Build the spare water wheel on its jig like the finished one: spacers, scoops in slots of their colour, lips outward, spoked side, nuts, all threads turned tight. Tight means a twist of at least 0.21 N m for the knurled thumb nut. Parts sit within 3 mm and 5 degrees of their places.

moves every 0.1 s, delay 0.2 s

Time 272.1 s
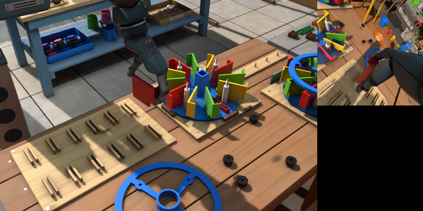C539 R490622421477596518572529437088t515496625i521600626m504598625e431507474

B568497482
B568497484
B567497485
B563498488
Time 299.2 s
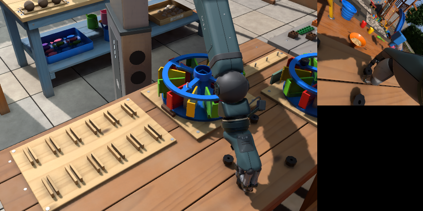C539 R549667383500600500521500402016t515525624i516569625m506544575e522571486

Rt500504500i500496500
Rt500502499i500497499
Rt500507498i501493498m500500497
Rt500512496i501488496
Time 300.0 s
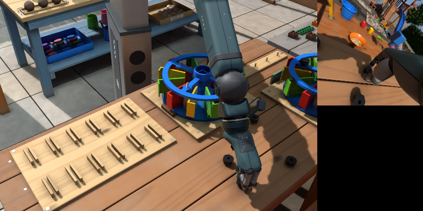C539 R549667383500600500521500402011t515529624i515565625m506544572e522571486

Rm500500497
R500497500
R500483500m500500497
R500467500
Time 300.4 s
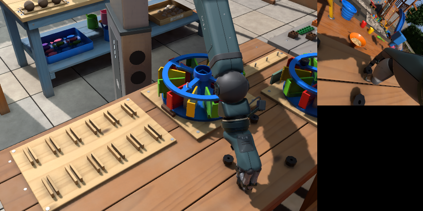C539 R549667383500600500521500402011t516529624i516565625m506544568e522571486

R500454500m500500497
R500448501
R500444502
R501447506m500501498
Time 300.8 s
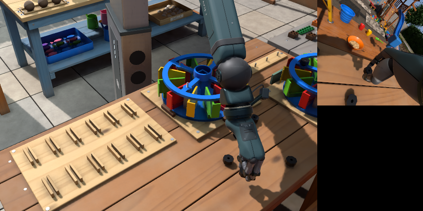C539 R549655383500600499521499402011t516529624i516565625m506544565e522559486

R502463523501499500500
R504480542501498500500
R505492552500497500500
R504498555500497500500
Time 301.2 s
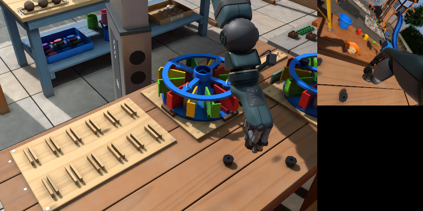C539 R549635387500600499522499402011t516529624i516565625m506545563e522538490

R502500556501497500500
R501501556
R501501556501497500500
R500501556501497500500
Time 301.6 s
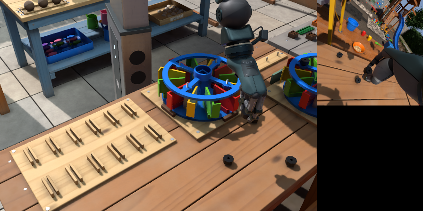C539 R550632410500600499526499403011t516529624i516565625m506545562e522519499

R499500556501497500500
R497501555501497500500
R496501554501497500500
R496502551
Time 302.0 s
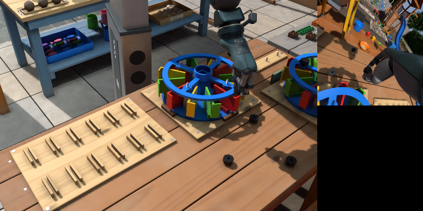C539 R550632434500600499529499404011t516529624i516565625m506545562e523507508

R497508537501498500500
R498514521
R500511508
hold
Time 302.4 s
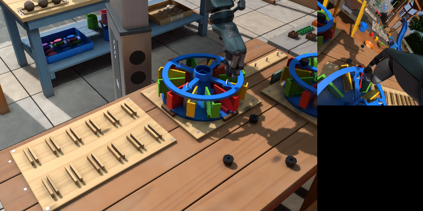C539 R547634454500600499533499405011t516529624i516565625m506545562e522501515

R500500500
R500500500
hold
hold
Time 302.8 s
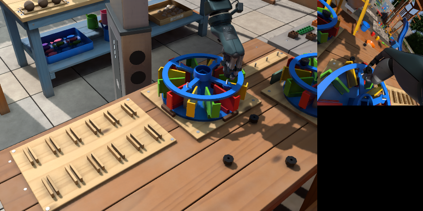C539 R547636456500600500533500406011t516529624i516565625m506545562e523502514

hold
R500502500
R500505500
R500506500
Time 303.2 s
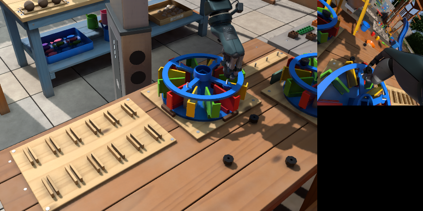C539 R547637456500600500533500406011t516529624i516565625m506545562e523502514

R500506500
R500506500
R500506500
R500506500
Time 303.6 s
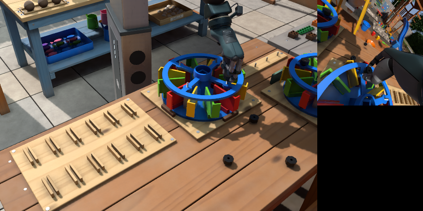C539 R547639456500600500533500406011t516529624i516565625m506545562e524505512

R500507500
R500505500
R500502500
Rt502512497i501489497
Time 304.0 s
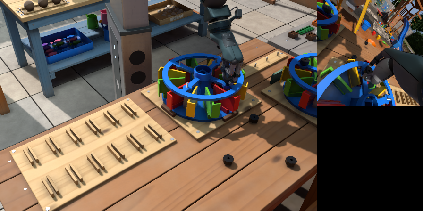C539 R547642456500600500533500406011t516528624i516564625m506545562e524506510

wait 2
Rt501508498i500494498
Rt500501500i500499500
Rt500498500i500502500
Rt500496500i501504500
Rt500493500i501508500m500499502
Rt500489500i500511500m500499506
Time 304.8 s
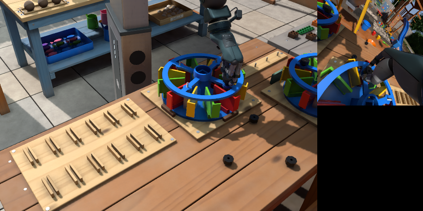C539 R547642456500600500533500406015t516525624i516566625m506545562e524506510

Rt499492500m500499509
Ri499505500m500499507
Rm500500506
hold
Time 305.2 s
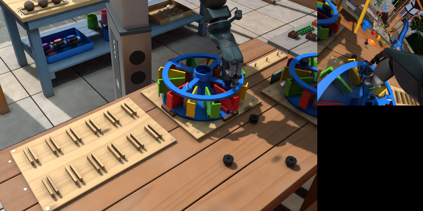C539 R547642456500600500533500406028t515517624i516576625m506543569e524506510

R500500500498500500500
R500498500494500498500m500500501
R500497499490500497500
R500496499487500496500
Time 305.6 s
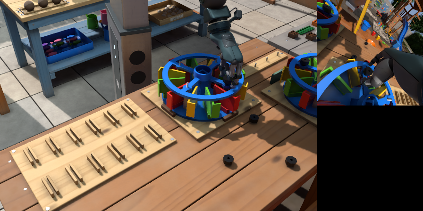C539 R547642456501600498533497406029t515516624i515577625m506544574e524507510

R500497499486500495500
R501497499489500496500
R500498500493500498500
R500499500
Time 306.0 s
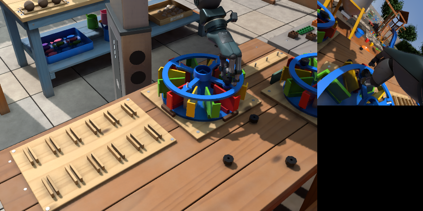C539 R548640455508597478532477408029t515516624i515577625m506543574e525509508

hold
hold
R500500500500500500500
R503500499
R510500497500498500500
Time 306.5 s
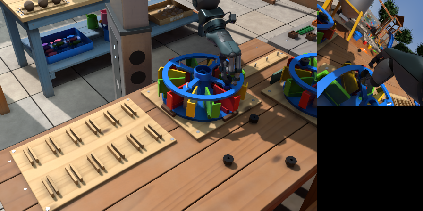C539 R548640455508597476532474409029t515516624i515577625m506543574e525510507

R515500494500497500500
R514500490t501502500
R509500487t501504500
R504500485t501506500
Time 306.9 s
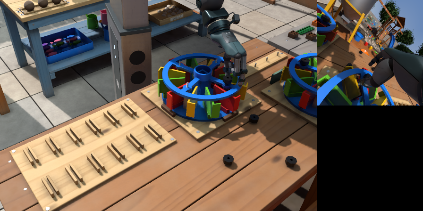C539 R552640453509597476535474410033t515513624i515577625m506543574e527510508

R499500485499501500500t499507500
R493500487499503500500t497508500
R488500490500503500500t494506499
R485500495500503500500t490504499
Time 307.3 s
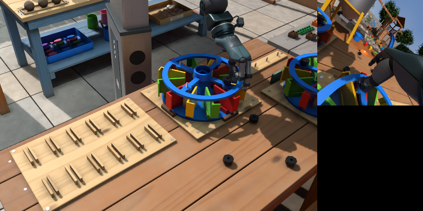C539 R553640448509597476534474409030t521515625i515577625m506543574e527511507

R485500501500503500500t488499499
R487501507t488493500
R491501512t492488501
R496502515t496486502
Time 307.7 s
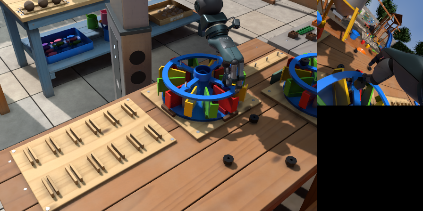C539 R547639446508597475529474408017t513528622i515577625m506543574e524511506

R501502515500499500500t500485502
R506502513500498500500t504486502
R511501509500497500500t507491501
R514501505500497500500t509495501
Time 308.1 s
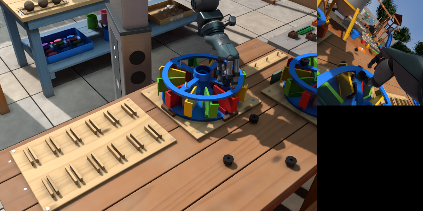C539 R547640451508597475530474408031t506514624i515577625m506543574e524510507

R513500500500497500500t507499500
R512500494500498500500t505502500
R509500491t501506500
R504500488t499507500
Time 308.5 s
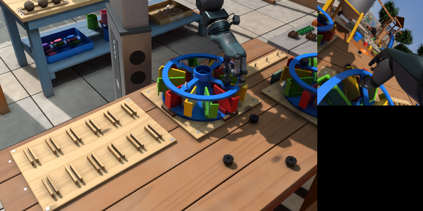C539 R552640452509597475534474410036t515509625i515577625m506543574e527510507

R498500487500501500500t498507500
R493500487500502500500t498507499
R489500490500503500500t494507499
R486500494500503500500t490506499
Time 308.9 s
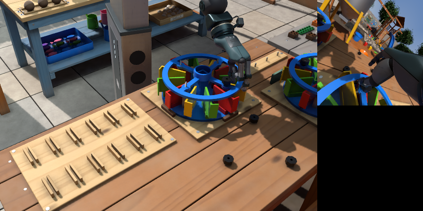C539 R553640447509597476533474409032t521513625i515577625m506543574e527511506

R484500501500503500500
R487501508t488495500
R492502512t492491501
R496502514t495489501
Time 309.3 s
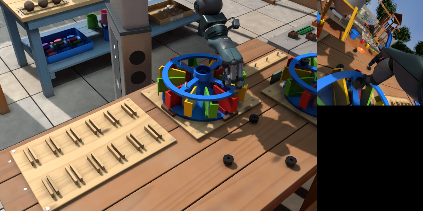C539 R547640445508597476528474408019t515526623i515577625m506543574e524511505

R500501515500499500500t500488501
R506501513500498500500t502489501
R511501509500497500500t505492501
R514501505500496500500t508495501
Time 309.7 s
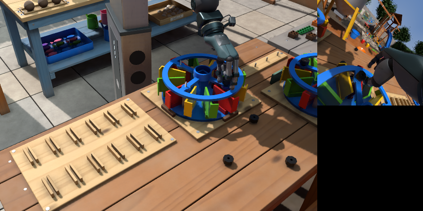C539 R546640450508597475529474408028t507517623i515577625m506543574e524510506

R514500500500497500500t510499501
R513500495500498500500t509503501
R510500491t507506500
R505500487t505508500
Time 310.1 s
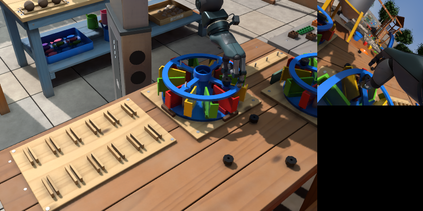C539 R552640451509597476534474409038t514507624i515577625m506543574e527511507

R499500487500501500500t502508500
R493500488500502500500t499508500
R489500490499503500500t495508500
R486500495499503500500
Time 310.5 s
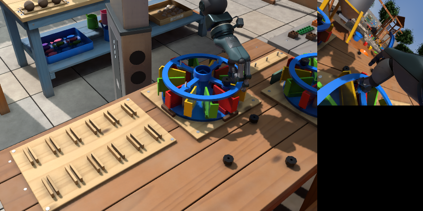C539 R552640446509597476533475409031t524514625i515577625m506543574e526512506

R485500501500503500500
R487501508t489495500
R491501512t490491500
R496502515t492488500
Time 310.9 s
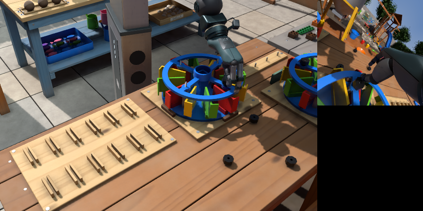C539 R547640445508597475528474408019t519526624i515577625m506543574e524511505

R501502516t497486501
R507502514500498500500t501487501
R509501510500497500500t504490501
R506501506t507494501
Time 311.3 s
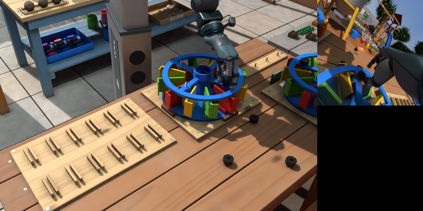C539 R546640450508597475529474408028t507518623i515577625m506543574e524511506

Rt508499501
Rt506503500
Rt502506500
R502500500t501506500
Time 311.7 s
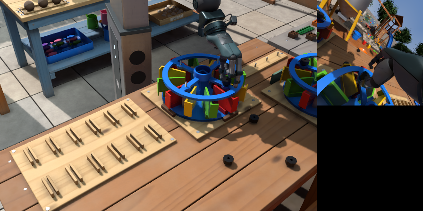C539 R548640452509597475531474409035t514510624i515577625m506543574e525510507

R508500500500498500500t500506500
R513499498500497500500t501506500
R513499494t502508500
R510500489t502509500
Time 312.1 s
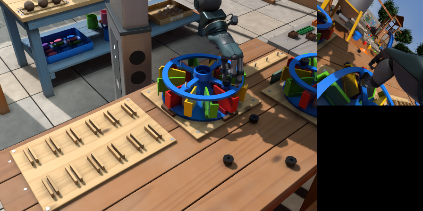C539 R550640452509597476533474409034t514512624i515577625m506543574e526511507

R505500486t501510499
R499500486500501500500t499509499
R493499487500502500500t497507499
R489499490499503500500t495504499
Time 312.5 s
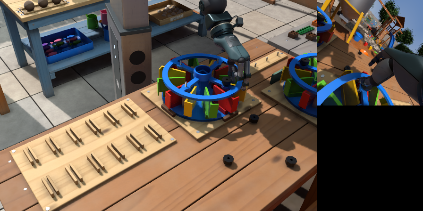C539 R553640447509597476533474409027t520518624i515577625m506543574e527512506

R486500496499503500500t492500500
R486501502500502500500t492496500
R488501507500502501500t493492501
R491501511t495489501
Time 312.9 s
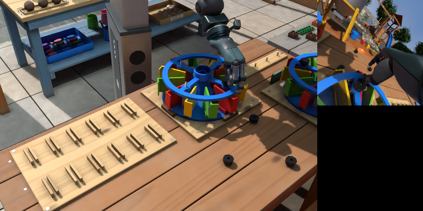C539 R547640445508596475529474408018t516527623i515577625m506543574e524512505

R495502514500500500500t497487501
R501502515500499500500t500486502
R507501513500498500500t502487501
R511500509500497500500t505491501
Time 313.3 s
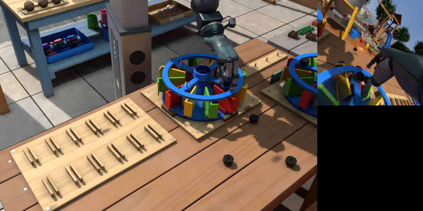C539 R545640449508596475529474408024t509521623i515577625m506543574e523511506

R514501505500497500500t508495501
R515501500500497500500t508500501
R513500495500498500500t506503500
R509499491500499500500t504506500
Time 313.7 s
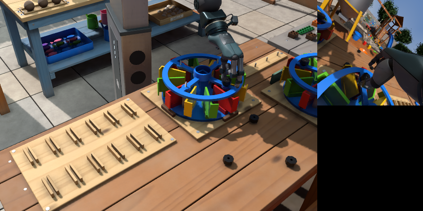C539 R550640452509596475533474409037t513508625i515577625m506543574e526511507

R504500488t502506500
R499500487500501500500t500507500
R493500488500502500500t497507500
R489500491500503500500t494507500
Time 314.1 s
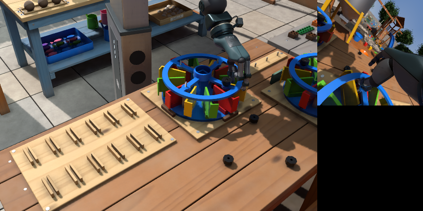C539 R553640447509597476533474409033t522512625i515577625m506543574e527512506

R486500495500503500500
R485501501500503500500t489500500
R487502508t489495500
R491502513t491491500
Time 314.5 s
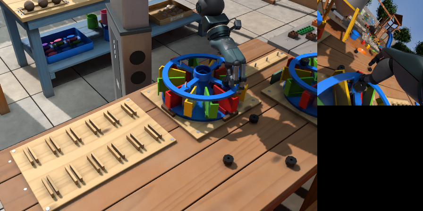C539 R547640444508597475529474408020t519525624i515577625m506543574e524512505

R495502516t494488500
R499501517t498487500
R505501518500498500500t501488500
R508500515500497500500t504492500
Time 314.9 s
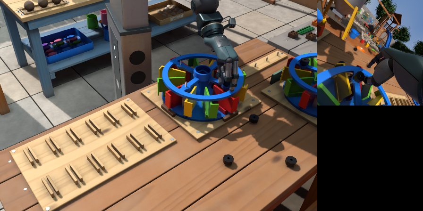C539 R545640450508597475529474408027t508518623i515577625m506543574e524511506

Rt505499501
Rt505504501
R500501500
hold
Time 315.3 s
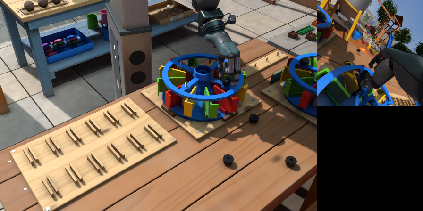C539 R547640454509596475531474409033t513512624i515577625m506543574e525510507

R500501501502500501500i500499500
R500502501506500502500t500505499i500494499m500500499
R500503501510500504500t500502500i500499500m500500501
R500504500513500505500t500501500
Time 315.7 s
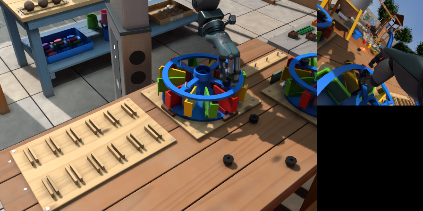C539 R547641454508597478531476408029t515516624i515577625m506543574e525510507

R500504501514500505500m500500501
R500504501511500504500
R500502501507500503500
hold
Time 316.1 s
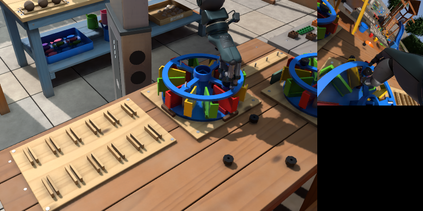C539 R547643455502600496532495406027t515518624i515576625m506543575e524508509

R500500500501500500500
hold
Rt500505500i500496500
hold
Rt500505500i500496500
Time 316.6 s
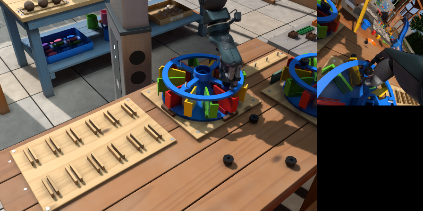C539 R547643455500600500533500405027t515518624i515576625m506543575e524507509

Rt500504500i500496500
Rt500504500i500496500
Rt500504500i500496500
Rt500504500i500495500
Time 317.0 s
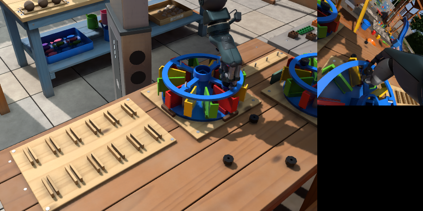C539 R547643455500600500533500405018t515524624i515571625m506543575e524507509

Rt500504500i500495500
Rt500504500i500495500
Rt500504500i500495500
Rt500502499i500497499
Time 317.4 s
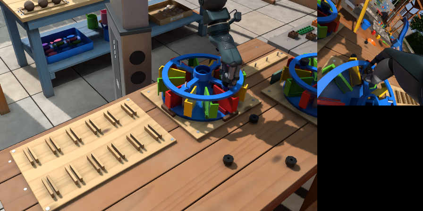C539 R547643455500600500533500405013t515528624i515568626m506543575e524507509

Rt500506498i501494498m500500498
Rt500510497i501490497m500500497
Rt501511497i502488497m500500497
Rt500511497m500500497
Rt500512497i502488497m500500497
Rm500500497
Rm500500497
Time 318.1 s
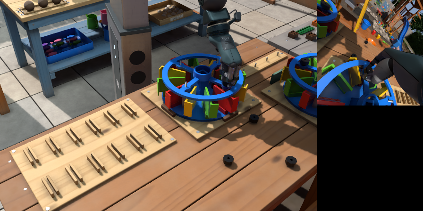C539 R547643455500600500532500405010t516529624i515566625m506543571e524508509

Rm500500497
hold
Rm500500497
hold
hold
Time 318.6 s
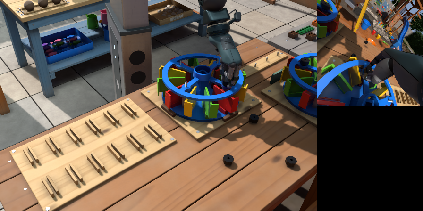C539 R547643455500600500532500405010t516529624i515566625m507544566e524508509

Rt500509498i501491498m500500502
Rt500497500i500503500m500500503
Rt499495500i501505500m500500504
R501500500t494496500i506504500m500500503
Rt488501500i511500500m500500503
Rt485506500i515495500
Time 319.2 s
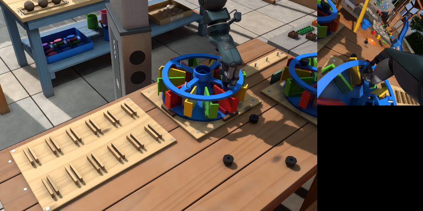C539 R547643455500600500532500405013t516527624i515568625m507543568e524508509

Rt488508500i511493500m500500502
Rt496510499i504491499m500500502
Rt505512499i496488498
Rt511514498i493486496
